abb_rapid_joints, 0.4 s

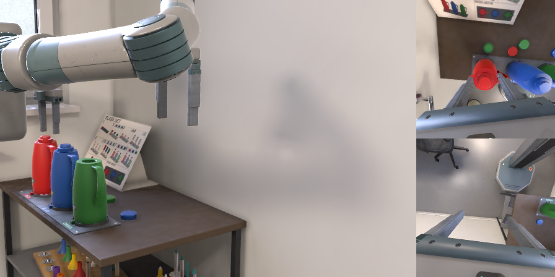R joints 107 76 -84 132 -71 104 -122, 396 -389 446, 0 0 -100, 0 100 0, 128. L joints 103 94 -109 115 87 -85 -142, 399 578 267, 0 0 -100, 29 -96 0, 73. Torso joints 814. Base. Camera -243 -1421 626, 57 80 -19, 82 -58 2
T_ROB_R: MoveAbsJ [107.4,76.0,-83.9,131.6,-71.3,104.3,-121.9], vmax, fine, tool0;
T_ROB_R: g_MoveTo 128.0;
T_ROB_L: MoveAbsJ [103.1,94.0,-109.4,114.9,86.5,-84.6,-142.1], vmax, fine, tool0;
T_ROB_L: g_MoveTo 73.0;
Set_torso [814.3];
Set_base [0.0,0.0,0.0];

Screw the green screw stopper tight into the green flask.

T_ROB_R: MoveAbsJ [107.4,76.1,-83.9,131.7,-71.2,104.3,-121.9], vmax, fine, tool0;
T_ROB_L: MoveAbsJ [95.5,81.1,-111.7,101.4,87.3,-73.9,-132.6], vmax, fine, tool0;
